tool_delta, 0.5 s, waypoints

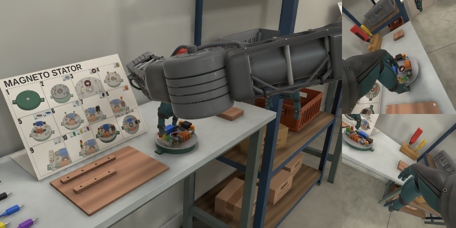R 359 420 969, 0 100 0, -64 0 77, 86, tips 15 -4 125, 24 97 125, 6 98 125, -10 40 66. L -5 442 893, 0 100 -6, -46 -5 -88, 40, tips 15 -9 125, 15 -84 125, 6 -44 74, -10 -40 66. Base. Camera 529, 0 41 91, 100 -1 0

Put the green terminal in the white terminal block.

R500500500500500500499t500500500i501500500m500500500r500500500 L502488453501499500501t500500500i500499500m500500500r500500499 B500500500
